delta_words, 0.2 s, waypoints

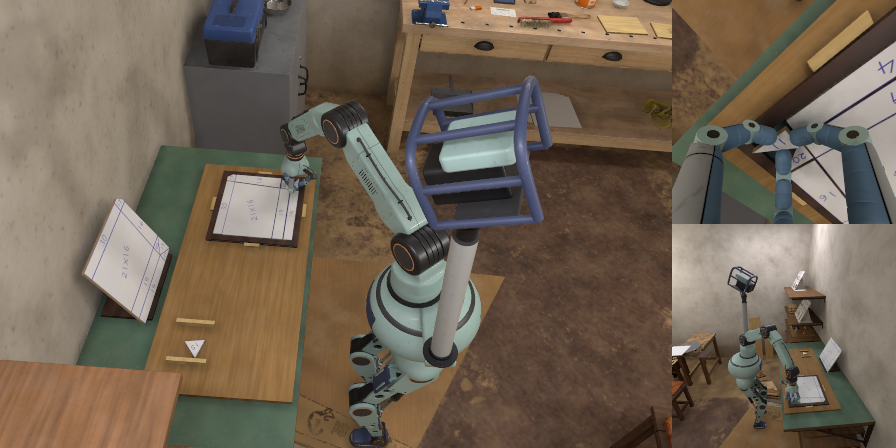R -61 1404 1372, 1 100 2, -96 2 -29, 18, tips 0 -17 133, 13 8 132, -16 8 133. Base. Camera 1443, 4 76 65, 100 -6 0

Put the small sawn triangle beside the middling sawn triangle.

R right 1 down 3 near 2 tipleft 1 close 15t500506496i493496496m509495494 B500500500
